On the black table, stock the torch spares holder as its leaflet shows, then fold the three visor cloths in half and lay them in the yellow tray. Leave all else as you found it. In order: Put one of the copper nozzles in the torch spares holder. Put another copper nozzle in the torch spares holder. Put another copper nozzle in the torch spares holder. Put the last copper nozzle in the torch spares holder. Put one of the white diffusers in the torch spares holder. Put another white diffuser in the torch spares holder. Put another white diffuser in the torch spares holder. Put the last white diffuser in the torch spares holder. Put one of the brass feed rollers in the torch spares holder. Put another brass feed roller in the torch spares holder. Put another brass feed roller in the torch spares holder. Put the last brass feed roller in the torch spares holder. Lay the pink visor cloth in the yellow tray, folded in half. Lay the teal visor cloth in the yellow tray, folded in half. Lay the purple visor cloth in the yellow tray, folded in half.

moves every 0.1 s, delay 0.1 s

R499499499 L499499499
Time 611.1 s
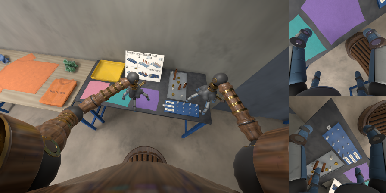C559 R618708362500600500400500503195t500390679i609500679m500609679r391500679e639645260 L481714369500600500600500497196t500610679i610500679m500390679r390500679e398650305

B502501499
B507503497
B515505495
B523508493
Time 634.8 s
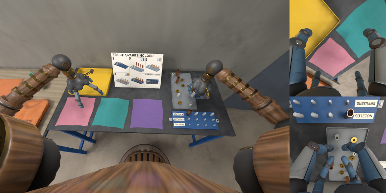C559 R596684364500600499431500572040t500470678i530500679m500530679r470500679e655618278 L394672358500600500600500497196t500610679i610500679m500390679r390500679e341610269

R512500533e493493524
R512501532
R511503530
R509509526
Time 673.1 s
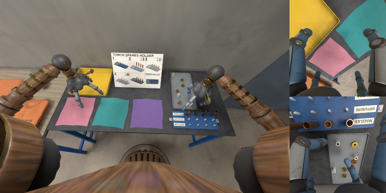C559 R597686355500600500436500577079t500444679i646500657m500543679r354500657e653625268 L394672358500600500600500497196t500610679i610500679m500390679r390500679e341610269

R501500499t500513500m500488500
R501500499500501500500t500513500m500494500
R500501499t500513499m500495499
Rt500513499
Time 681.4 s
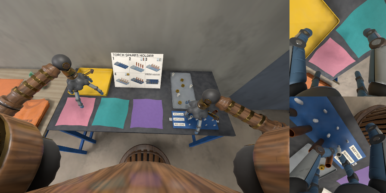C559 R586696323500600500401500490012t500485678i616500677m500516678r384500677e662616252 L394672358500600500600500497196t500610679i610500679m500390679r390500679e341610269

R499504498
R500503498
R500503499
R500504499
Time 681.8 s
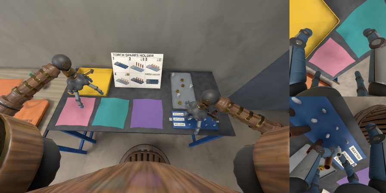C559 R586698323500600500401500490012t500485678i616500677m500516678r384500677e661617252 L395672358500600500600500497196t500610679i610500679m500390679r390500679e341610269

R500504499
R501504499
R501503499
R500503499
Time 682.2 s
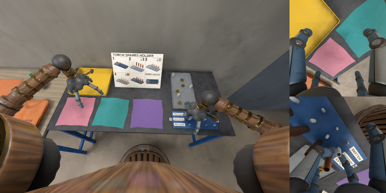C559 R586700323500600500401500490012t500485678i616500677m500516678r384500677e661617252 L394672358500600500600500497196t500610679i610500679m500390679r390500679e341610269

hold
hold
hold
R500501499
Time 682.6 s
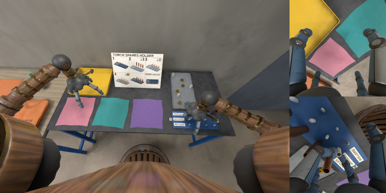C559 R586701323500600500401500490012t500485678i616500677m500516678r384500677e661618251 L395672358500600500600500497196t500610679i610500679m500390679r390500679e341610269

R500503499
R500505499
R500505499
R501504499
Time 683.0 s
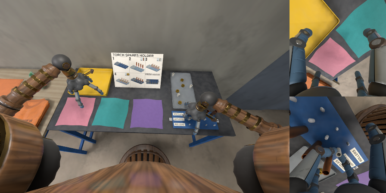C559 R586703323500600500401500490012t500485678i616500677m500516678r384500677e661618251 L395672358500600500600500497196t500610679i610500679m500390679r390500679e341610269

R501503499
R500502499
hold
hold
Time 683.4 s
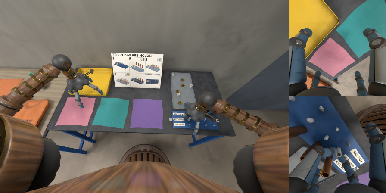C559 R586704323500600500401500490012t500485678i616500677m500516678r384500677e660619251 L395672358500600500600500497196t500610679i610500679m500390679r390500679e341610269

Rt500508496m500488494
Rt500503499m500496498
Rt500499500m500501500
Rm500501500
Rt500498499m500502499
Rt500498500m500502500
Rt500493500i505500497m500506500r494500497
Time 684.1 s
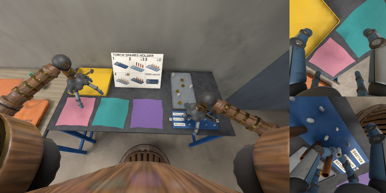C559 R586704323500600500401500490017t500482678i616500677m499519678r384500677e660619251 L395672358500600500600500497196t500610679i610500679m500390679r390500679e341610269

Ri517500490r483500491
Ri520500488r483500490
Ri516500490r484500489
Rt500499501i513500491m501501501r487500490
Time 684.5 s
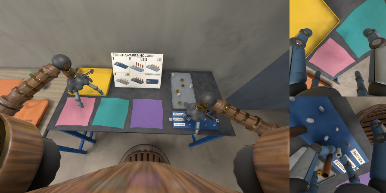C559 R586704323500600500401500490028t500476678i630500669m499524678r371500670e660619251 L394672358500600500600500497196t500610679i610500679m500390679r390500679e341610269

Ri510500492r488500491
Ri508500494
Rr495500496
Ri502500498
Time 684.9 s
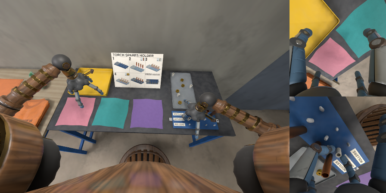C559 R586704323500600500401500490030t500475679i645500658m500525679r355500658e660619251 L394672358500600500600500497196t500610679i610500679m500390679r390500679e341610269

R501498499t500498500m500502500
R501490499t500496500m500504500
R500482499
R499476499
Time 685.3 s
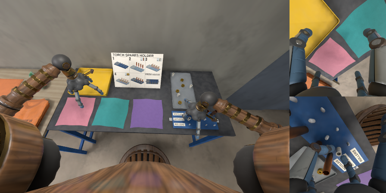C559 R586701323500600500401500490035t500473679i645500658m500527679r354500658e661618251 L394672358500600500600500497196t500610679i610500679m500390679r390500679e341610269

R500474499
R501471499e504492503
R500471502
R497477512
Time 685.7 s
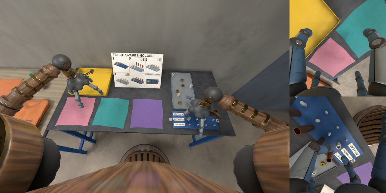C559 R586688324500600501400500490038t500471679i646500658m500529679r354500658e663613253 L394672358500600500600500497196t500610679i610500679m500390679r390500679e341610269

R494485524
R493493531
R493498534
R493499535
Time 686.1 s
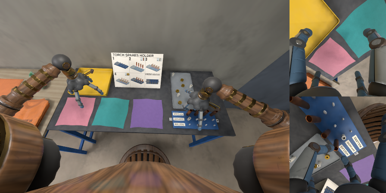C559 R583684336500600500401500490038t500471679i646500658m500529679r354500658e661613267 L395672358500600500600500497196t500610679i610500679m500390679r390500679e341610269

R493499535
R492499535
R492499536
R493499536
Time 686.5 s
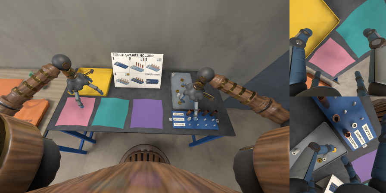C559 R580684350500600499401500490038t500471679i646500658m500529679r354500658e657613278 L394672358500600500600500497196t500610679i610500679m500390679r390500679e341610269

R493500535
R493501535
R493502534
R494509530
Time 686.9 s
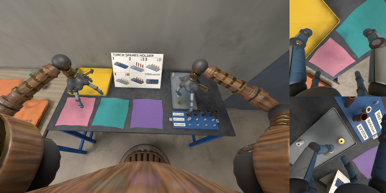C559 R577684366500600499401500490038t500471679i646500658m500529679r354500658e651613291 L395672358500600500600500497196t500610679i610500679m500390679r390500679e341610269

R495516525
R497522517
R499526510
R500528504e493509502
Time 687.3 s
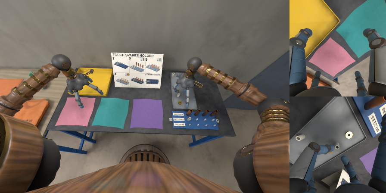C559 R575692376500600499401500490038t500471679i646500658m500529679r354500658e645615299 L395672358500600500600500497196t500610679i610500679m500390679r390500679e342610268

R500527501
R500524499
R501520498
R501512499
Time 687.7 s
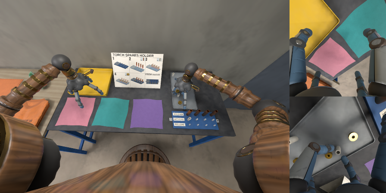C559 R574703377500600500401500490038t500471679i646500658m500529679r354500658e642619299 L395672358500600500600500497196t500610679i610500679m500390679r390500679e341610268

hold
hold
hold
Rt500506500m500494500
hold
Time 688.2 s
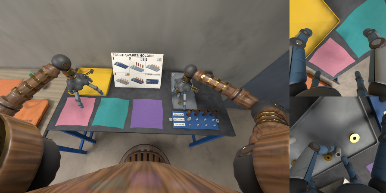C559 R574705377500600500401500490038t500471679i646500658m500529679r354500658e641621298 L395672358500600500600500497196t500610679i610500679m500390679r390500679e342610268

Rt500506500m500494500
Rt500506500m500494500
Rt500506500m500494500
Rt500506499m500494499
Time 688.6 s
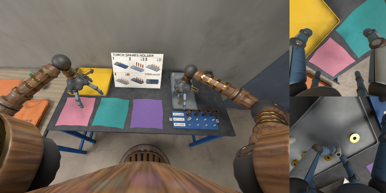C559 R574705377500600500401500490020t500481679i646500658m500520680r354500658e641621298 L395672358500600500600500497196t500610679i610500679m500390679r390500679e342610268

Rt500506499m500493499
Rt500502499m500498499
Rt500505497i498500502m500492495r502500501
Rt500509494i494500505m500486491r505500505
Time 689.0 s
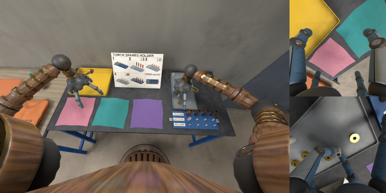C559 R574705377500600500401500490015t500483679i646500658m500518680r354500658e641621298 L395672358500600500600500497196t500610679i610500679m500390679r390500679e342610268

Rt500512493i492500506m500481489r508500506
Ri492500506m500483490r508500506
Ri492500506r508500506
Ri492500505r508500506
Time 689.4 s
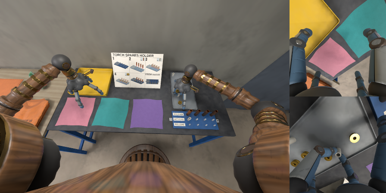C559 R574705377500600500401500490012t500484678i637500664m500517678r363500664e641621298 L395672358500600500600500497196t500610679i610500679m500390679r390500679e342610268

Ri492500505r508500505
Ri492500505r508500505
Ri493500504r508500505
R501494499i493500504r508500505
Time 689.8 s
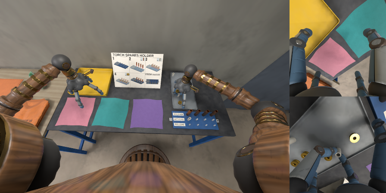C559 R574705377500600500401500490012t500484678i628500670m500517678r372500671e641621298 L395672358500600500600500497196t500610679i610500679m500390679r390500679e342610268

R501485499i493500504r509500505
R501477498
R500474498i494500503
R500472499i495500503r503500501
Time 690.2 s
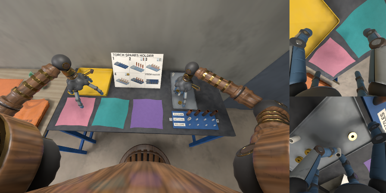C559 R574697377500600500401500490012t500484678i620500675m500517678r382500676e643618299 L395672358500600500600500497196t500610679i610500679m500390679r390500679e341610268

R500470499
R502469496e506484505
R505468492
R508472484
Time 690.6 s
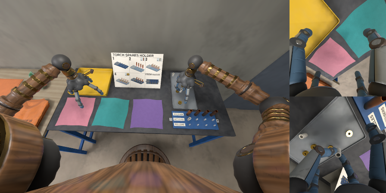C559 R575685376500600501401501490012t500484678i616500677m500517678r384500677e646613299 L395672358500600500600500497196t500610679i610500679m500390679r390500679e342610268

R512479476
R515487469
R517494466
R517498465
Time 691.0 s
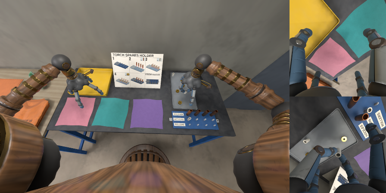C559 R580677365500600501401500490012t500484678i616500677m500517678r384500677e652610292 L395672358500600500600500497196t500610679i610500679m500390679r390500679e341610268

R517500464
R517501464e514497468
R518500464
R518499464
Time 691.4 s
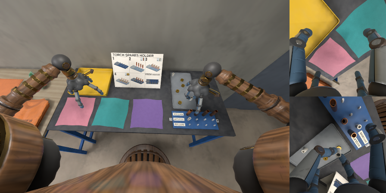C559 R589677348500600501401500490012t500484678i616500677m500517678r384500677e661610272 L394672358500600500600500497196t500610679i610500679m500390679r390500679e341610269

R517500464
R517500464
R516500465
R516502467
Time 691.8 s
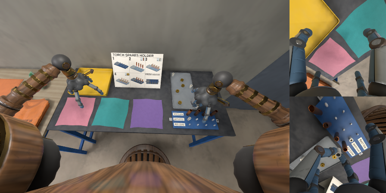C559 R595677335500600501401500490012t500484678i616500677m500517678r384500677e664609259 L394672358500600500600500497196t500610679i610500679m500390679r390500679e341610269

R516505469
R512512474
R507521484
R503526493
